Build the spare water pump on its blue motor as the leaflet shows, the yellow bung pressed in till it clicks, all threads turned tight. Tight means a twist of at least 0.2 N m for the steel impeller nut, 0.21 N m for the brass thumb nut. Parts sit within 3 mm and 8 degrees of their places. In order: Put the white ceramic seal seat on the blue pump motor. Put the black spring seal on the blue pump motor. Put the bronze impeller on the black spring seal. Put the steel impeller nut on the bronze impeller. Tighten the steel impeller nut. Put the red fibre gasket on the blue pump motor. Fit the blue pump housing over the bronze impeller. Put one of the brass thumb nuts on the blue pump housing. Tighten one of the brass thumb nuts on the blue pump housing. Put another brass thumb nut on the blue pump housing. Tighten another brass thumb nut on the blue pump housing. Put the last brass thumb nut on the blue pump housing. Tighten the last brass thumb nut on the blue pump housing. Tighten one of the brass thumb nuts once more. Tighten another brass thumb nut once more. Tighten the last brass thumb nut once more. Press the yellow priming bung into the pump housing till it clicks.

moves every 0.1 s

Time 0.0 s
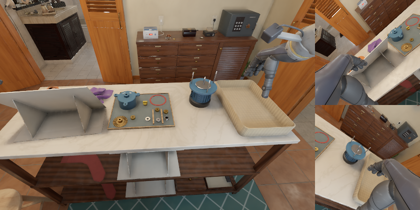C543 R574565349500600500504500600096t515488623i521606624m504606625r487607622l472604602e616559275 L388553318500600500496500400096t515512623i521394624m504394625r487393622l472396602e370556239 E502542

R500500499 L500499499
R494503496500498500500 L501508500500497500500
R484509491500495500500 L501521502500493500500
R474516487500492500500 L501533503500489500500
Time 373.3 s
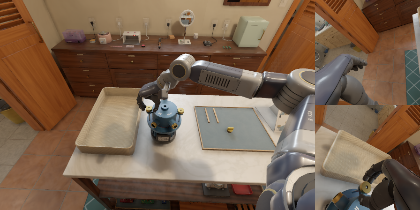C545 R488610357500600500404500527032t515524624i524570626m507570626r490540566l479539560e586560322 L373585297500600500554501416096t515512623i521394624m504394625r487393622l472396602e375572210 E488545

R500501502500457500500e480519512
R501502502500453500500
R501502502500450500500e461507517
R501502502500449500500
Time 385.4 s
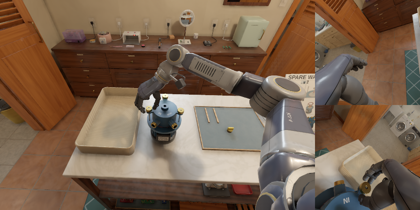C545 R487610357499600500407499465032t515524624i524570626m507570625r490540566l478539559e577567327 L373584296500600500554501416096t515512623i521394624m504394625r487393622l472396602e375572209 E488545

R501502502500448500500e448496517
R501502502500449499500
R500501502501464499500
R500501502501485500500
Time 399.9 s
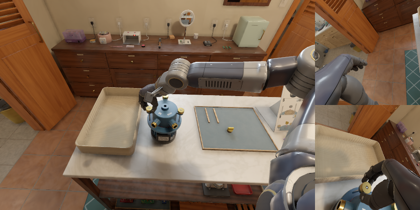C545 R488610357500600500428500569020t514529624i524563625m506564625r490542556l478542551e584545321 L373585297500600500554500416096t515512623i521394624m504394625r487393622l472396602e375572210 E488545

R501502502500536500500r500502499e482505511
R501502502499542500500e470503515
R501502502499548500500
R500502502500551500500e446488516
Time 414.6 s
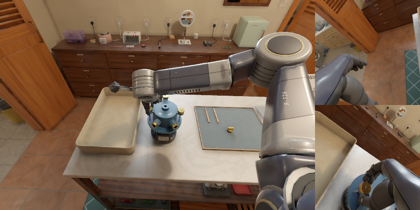C545 R488611357501600500502500600030t514524624i523568625m507570625r490543556l478542551e563542328 L373585297500600500554501416096t515512623i521394624m504394625r487393622l472396602e375572210 E488545

R501503502499448501500e542500487
R500502502500450501500i500501500m500500499r500498503l501498502e535499486
R500501502501454501500t501500500m500499500r500499503l500499503e527501488
R500500502500460501500i500502501m500499500r500498506l501498505
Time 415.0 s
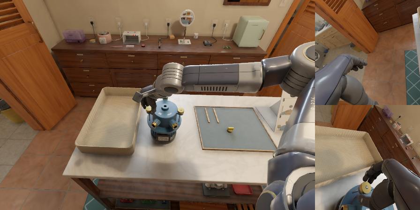C545 R488611357501600500436500577031t514524624i523568625m507570625r490542559l478541554e581544322 L373584297500600500554500416096t515512623i521394624m504394625r487393622l472396602e375571210 E488545

R501500501500463501500r500500504l500499504
R501501502500464501500r500500502
R501501503500464501500r500500502l500500502e503537504
R502502504500464500500t497500500r500500502e493550507
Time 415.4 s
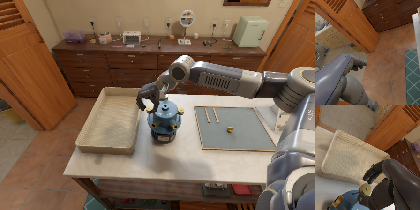C545 R487611357500600500405500533031t516524624i523570626m507570625r490541563l478540558e586559322 L373585297500600500554501416096t515512623i521394624m504394625r487393622l472396602e375572210 E488545

R503502505500459500500r500500502l501500502e479554510
R502503503500455500500r500500502e469535513
R501503502500468500500r500499501
R500503502500487500500r500499501
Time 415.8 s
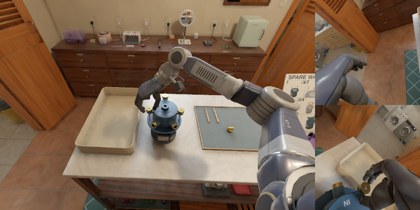C545 R487610357499600500402499482031t516524624i523570626m507570625r490541565l479540559e578575325 L373584297500600500554500416096t515512623i521394624m504394625r487393622l472396602e375571210 E488545

Rt498499500
Rt498502500i500497500m500497500r500500501
R502503502500500499500t499504500i500494500m500495500
Rt500504500i500494500m500495500
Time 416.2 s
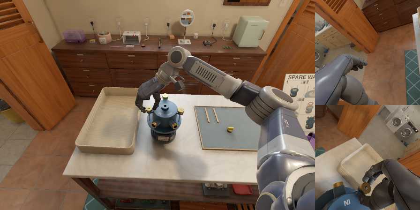C545 R488610357500600500402500481026t515526624i523566626m507566626r490541566l479540559e577576326 L373584297500600500554501416096t515512623i521394624m504394625r487393622l472396602e375571210 E488545

Rt500505500i500494500m500494500
Rt500505500i500494500m500494500
Rt500501500i500498500m500499500
Rt501510497i499495498m499496497r500500499
Rt502520493i498491496m499491495r500500497l500500498
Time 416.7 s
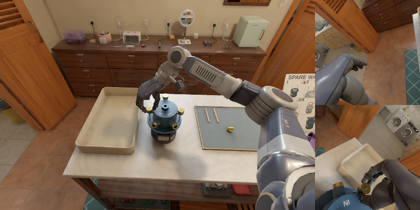C545 R487610357500600500402500481022t515527625i524562626m506564626r490541566l479540559e577575326 L373584297500600500554500416096t515512623i521394624m504394625r487393622l472396602e375571210 E488545

Rt503528490i498487495m499487494
Rr500500497l501500497
R501503503500502500500i498487495r500500497
R501503503500517500500r500500497l501501498
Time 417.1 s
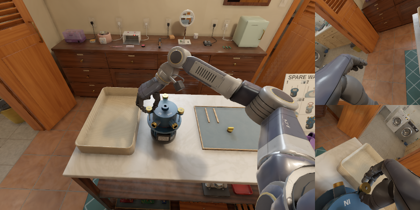C545 R488610357500600500402500482019t515529624i524562625m506563625r490540562l479540556e577575326 L373584297500600500554501416096t515512623i521394624m504394625r487393622l472396602e375571210 E488545

R501503503500536500500t502525491m500487495r500500497l500500498
R501503503500544500500e521480492
R501503503500543501500r500501497l500500498
R501503503500539501500
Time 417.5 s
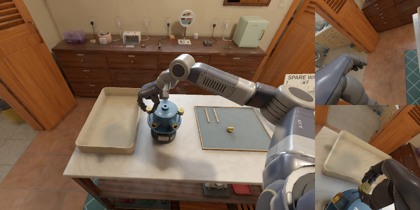C545 R487611358500600500408500539019t515529624i524561625m507563625r490541559l479540554e585571323 L373584297500600500554501416096t515512623i521394624m504394625r487393622l472396602e375572210 E488545

R501502503500524501500e499486502
Rt503526491r499501498l500501498
hold
hold
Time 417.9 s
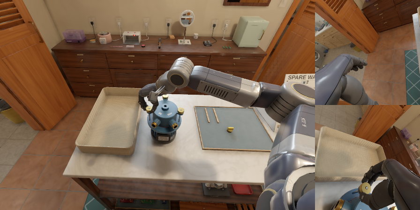C545 R487610357499600500418499557019t515529624i524561625m507563625r490542556l478541551e586569322 L373584297500600500554500416096t515512623i521394624m504394625r487393622l472396602e375572210 E488545

R501503502500519499500e488511506
R501503502499539499500e478514511
R502502502499548500500
R501502502500549500500
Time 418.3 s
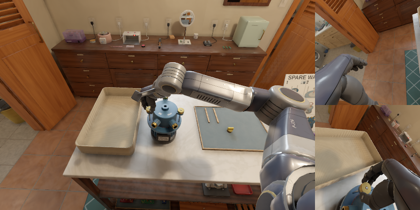C545 R487610357499600499453501588019t515529624i524561625m507563625r490542556l478541551e580573325 L373585297500600500554500416096t515512623i521394624m504394625r487393622l472396602e375572210 E488545

R501502502501533499500
R501502502501513499500
R502502502500503500500
hold
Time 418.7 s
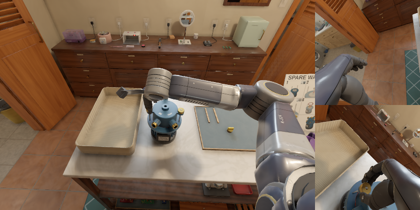C545 R488610357500600501481499598019t514529624i524561625m507563625r490542556l478541551e574572328 L373584297500600500554500416096t515512623i521394624m504394625r487393622l472396602e375572210 E488545

R502502502499501500500
R501502502499515499500
R501502502499534500500e458490513
R501503502500544500500e450489513
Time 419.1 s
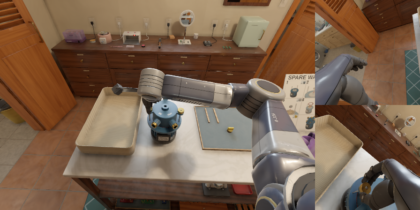C545 R487611357499600500506501600019t514529624i524561625m507563625r490542556l478541551e567571330 L373584297500600500554501416096t515512623i521394624m504394625r487393622l472396602e375572210 E488545

R501503501500545499500e449477511
R502502501500530499500t506526490i498489496m498485493r500501500l500501500e463478506
R503502500499512500500t510526491m498485494
Rt513526491i498491497m497484493
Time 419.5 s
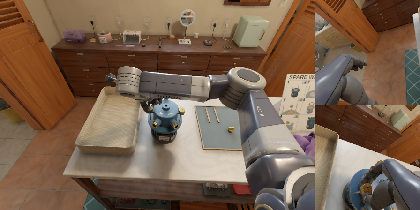C545 R488610357500600501548499588018t508530623i523559624m508566626r490542556l478542551e556565332 L373584296500600500554500416096t515512623i521394624m504394625r487393622l472396602e376571210 E488545

hold
R502501501500500500500t514526491m497483493
hold
hold
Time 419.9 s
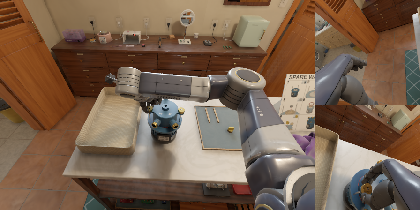C545 R487610357499600502547499588019t511530624i523559625m508566626r490543556l478542551e555565332 L373584296500600500554500416096t515512623i521394624m504394625r487393622l472396602e375571209 E488545

hold
R501502501500500500500
hold
Rt512526491m498482492
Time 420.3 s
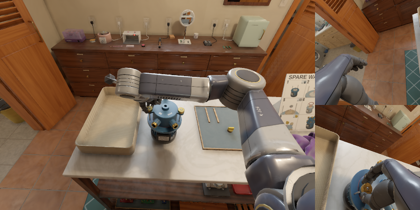C545 R487610358499600503546498589018t513530624i523559625m507566626r490543556l478542551e555565332 L373584296500600500554500416096t515512623i521394624m504394625r487393622l472396602e375571210 E488545

hold
hold
R501502501500500500500
hold
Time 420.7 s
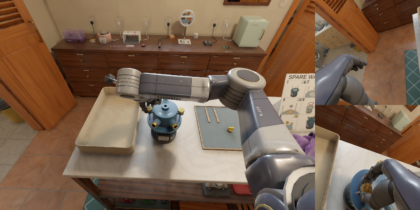C545 R487610357499600503546498589018t514530624i523560625m507566626r490543556l478542551e555565332 L373584296500600500554500416096t515512623i521394624m504394625r487393622l472396602e375571210 E488545

Rm498480491
hold
Rt507517495i499494498m499487495
Rt502504499i500499500m500497499
Rt500499500i500501500m500501500
Rt500498500i500502500m500503500
Rt500497500i500503500m500504500
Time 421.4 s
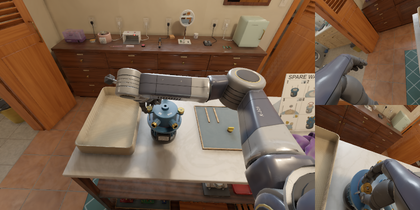C545 R487610357499600503546498589022t514528624i523562625m507567626r490543556l478542551e555565333 L373584296500600500554500416096t515512623i521394624m504394625r487393622l472396602e375571210 E488545

R501502502t501495500i500506500m500506500r500500501l500500501
Rt501494500i500509500m499508500r500500503l501498503
Rm499507499r500499503l501497504
Rm499504499r500498506l500499504
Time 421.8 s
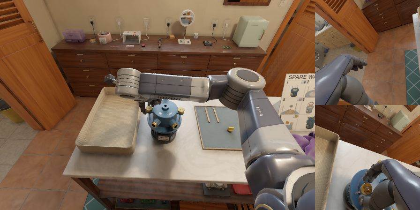C545 R487610358499600503546498589036t515522624i523571625m507575626r490542559l478540554e555565333 L373584297500600500554500416096t515512623i521394624m504394625r487393622l472396602e375571210 E488545

Rm500498499l500500503
R501500502m500497500r500500504l500500503
R503495501498502500500m500497500r500500502e491489501 Le504503492
R505489501497502499500r500500502e491478500
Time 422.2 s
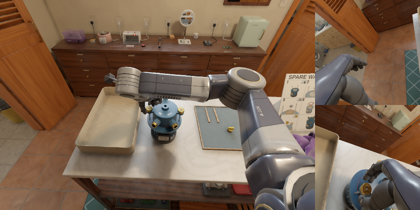C545 R487609357499600502547499588036t515521624i523572625m506573625r490541564l478540558e555564333 L373584297500600500554500416096t515512623i521394624m504394625r487393622l472396602e375571210 E488545

R503481502498501499500l501500501e491467499
R501477502r500500501e491462497
R500478502l501500501e491464496
R501485501e491473496
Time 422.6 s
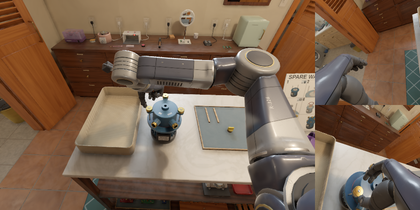C545 R488599358500600500548500588036t515521624i523572625m506573625r490541565l479540559e555550331 L373584296500600500554500416096t515512623i521394624m504394625r487393622l472396602e375571210 E488545

R501493502e491485498
Re491492499
hold
hold
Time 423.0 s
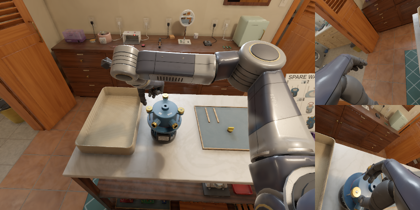C545 R487597358500600500548500588036t515521624i523572625m506573625r490541566l479540559e555547331 L373584297500600500554500416096t515512623i521394624m504394625r487393622l472396602e375571210 E488545

R505501506499488500500
R509501510499475500500
R513502513500467501500e534499493
R514502514500464501500e538500490
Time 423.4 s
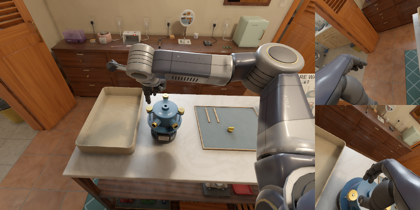C545 R491597361500600499518501598036t515521624i523572625m506573625r490541566l479540559e567548329 L373584297500600500554500416096t515512623i521394624m504394625r487393622l472396602e375571210 E488545

R513501515500463501500e535505489
R512501515500463500500e531510489
R512502516500463500500e528514489
R514502518500463501500e524514489
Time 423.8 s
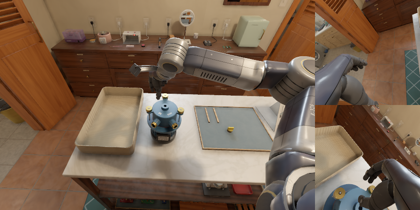C545 R496596367501600499463501593036t515521624i523572625m506573625r490541566l479540559e583554323 L373584297500600500554500416096t515512623i521394624m504394625r487393622l472396602e375571210 E488545

R515502518500463501500
R515502517500463501500
R514504515500463500500
R512505514500463500500
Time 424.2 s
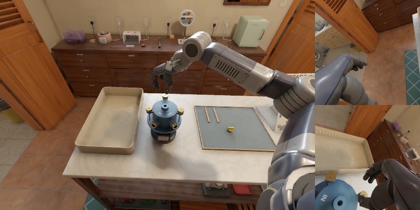C545 R501597373500600499420500560036t515521624i523572625m506573625r490541566l479540559e589565321 L373584296500600500554501416096t515512623i521394624m504394625r487393622l472396602e375571210 E488545

R509506512501463500500
R507507510501465500500e482505510
R506510508500474500500e485500508
R505512507500485500500
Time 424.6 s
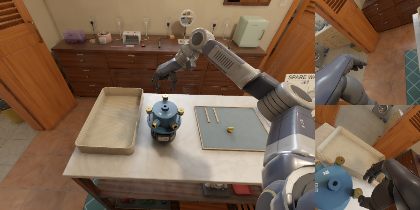C545 R505600377500600499401500515036t515521624i523572625m506573625r490541566l479540559e582571324 L373584296500600500554500416096t515512623i521394624m504394625r487393622l472396602e375572209 E488545

R504509505
R502504503
R501502502500500500500
hold
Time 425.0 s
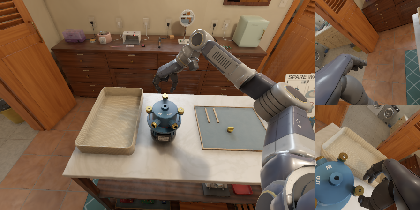C545 R505601378500600500400500509036t515521624i523572625m506573625r490541566l479540559e581572324 L373584296500600500554501416096t515512623i521394624m504394625r487393622l472396602e375571210 E488545

R501503502
R501511503
R501518503
R501518503
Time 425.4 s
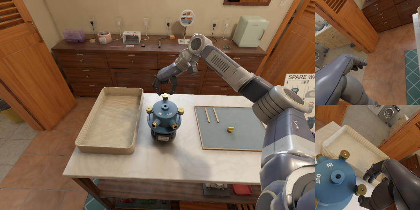C545 R505606378500600499400500509036t515521624i523572625m506573625r490541566l479540559e581574324 L373584296500600500554500416096t515512623i521394624m504394625r487393622l472396602e375571210 E488545

R501513502
R501511502
R501509502
hold
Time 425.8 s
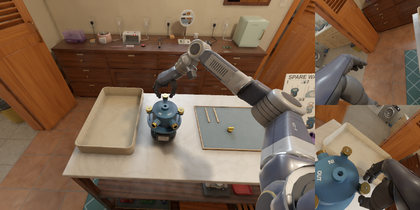C545 R505610378500600500400500509036t515521624i523572625m506573625r490541566l479540559e581576324 L373584296500600500554500416096t515512623i521394624m504394625r487393622l472396602e375571210 E488545

R501503502
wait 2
Rt500502500i500498500m500498500
Rt501506499
R500502502t500502500
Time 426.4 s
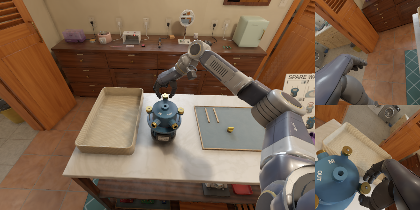C545 R505610378500600500400500509031t515525624i523570625m506571625r490541566l479540559e581577323 L373584296500600500554500416096t515512623i521394624m504394625r487393622l472396602e375571210 E488545

Rt500508498i500497499m500496499
Rt500501500i500498500m500497500
Rt500497501i500497501m500496501
Ri500497501m500497501
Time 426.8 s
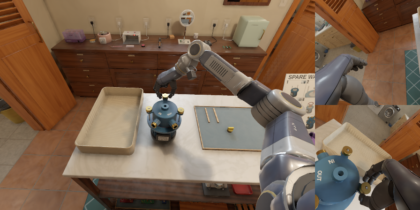C545 R505610378500600500400500509028t515524624i523567626m506567625r490541566l479540559e581577324 L373584296500600500554500416096t515512623i521394624m504394625r487393622l472396602e375571210 E488545

Ri500495500m500495500
Ri500494500m500494500
Ri500494500m500495500
Ri500494500m500499500
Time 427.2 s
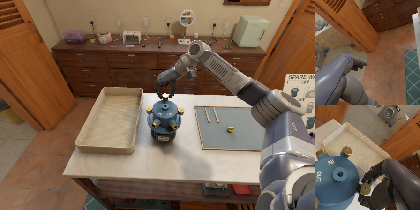C545 R505610378500600500400500509024t515523625i524561626m506562626r490541566l479540559e581577324 L373584296500600500554500416096t515512623i521394624m504394625r487393622l472396602e375571210 E488545

Rt500507499i500497499m500497499
Rt501516496i499493497m500493497r500500498l500500498
Rt502525493i498489495m499489495r500500497
Rt502526491i498486494m499487493r500500497l501500497
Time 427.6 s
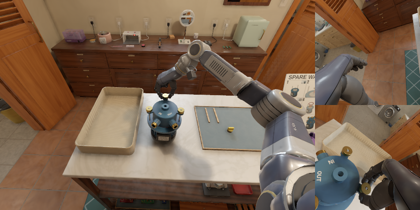C545 R505610378500600500400500509019t516527624i524560625m506561625r490541563l479540557e581577324 L373584296500600500554500416096t515512623i521394624m504394625r487393622l472396602e375571210 E488545

R501501503t502526491i497485494m499486493r500500497
R501501503500503500500i497486495r500500497l501501498
R501501503500519500500r500500497l500500498e514491494
R502501503500537500500r500500497l500500498
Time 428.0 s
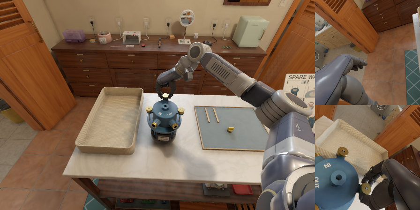C545 R505610378500600499404500529019t516527624i524560625m506561625r490540560l479540554e584576322 L373584296500600500554500416096t515512623i521394624m504394625r487393622l472396602e375571210 E488545

R502501503500544500500
R502501502500544500500r500501497l500501498
R501501502501537500500e503487500
R501501502501521500500
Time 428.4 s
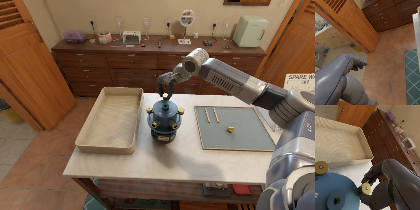C545 R505610378500600500435500576019t512527624i523560625m506562625r490541557l478541552e590572319 L373584296500600500554500416096t515512623i521394624m504394625r487393622l472396602e375571210 E488545

Rm499485494r500501499l500501499
hold
hold
Rt504517496i499491497m500490496
Rt501504499i500498499m501498499
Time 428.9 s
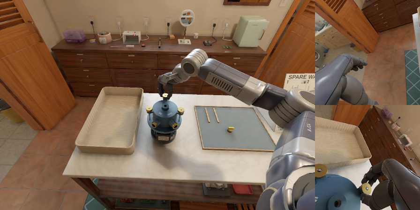C545 R505610378500600500437500578019t512527624i524559625m505562626r490542556l478542551e590572319 L373584296500600500554500416096t515512623i521394624m504394625r487393622l472396602e375571210 E488545

R502501503499501500500t500499500i500501500m500501500
Rt500498500i499503500m500502500
R502501502t500497500i499503500m500503500
Rt500495500i500506500m500506500r500499501l500499501
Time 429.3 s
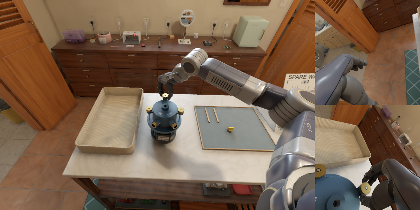C545 R505610378500600500438500578026t512524624i523564625m506565626r490542556l478542551e590572319 L373584296500600500554500416096t515512623i521394624m504394625r487393622l472396602e375571210 E488545

Rt502495500i500508500r500500503
Rt502499501r500499504l501497503
Rt502502500i500503500m501501499r500499507l501499505
Rl500500504
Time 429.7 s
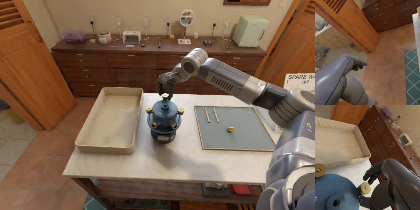C545 R505610378500600500438500578033t514522624i524571625m506570625r491540563l479539556e590572319 L373584296500600500554500416096t515512623i521394624m504394625r487393622l472396602e375571210 E488545

Rt502502500i500499500r500500504l500499503
Rt501501500l500499502
Rr500500501l500500502
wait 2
R501502502500482500500l501500501
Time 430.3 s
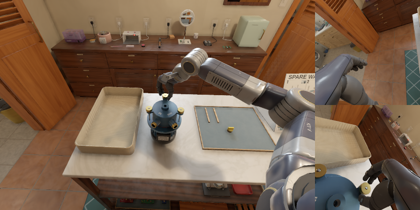C545 R505610378500600499438500578031t515524624i523570625m506570625r491540565l478539559e590572319 L373584296500600500554500416096t515512623i521394624m504394625r487393622l472396602e375571210 E488545

R501503502500466500500t500503500i500497500m500497500
R501503502500474501500t500504500i500495500m500496500
R501502502500490501500t500504500i500495500m500496500
Rt500499500i500495500m500496500
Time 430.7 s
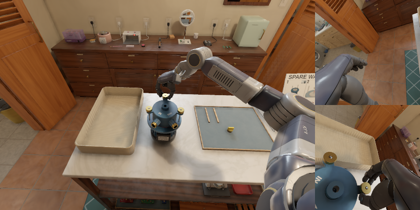C545 R505610378500600500415500553025t515526624i524565625m506566625r491540566l479539560e588576319 L373584296500600500554500416096t515512623i521394624m504394625r487393622l472396602e375571210 E488545

Ri500495500m500496500
Ri500499500m500496500
Ri500498499m499500500
Rt501512498i499493498m500496498l500500499
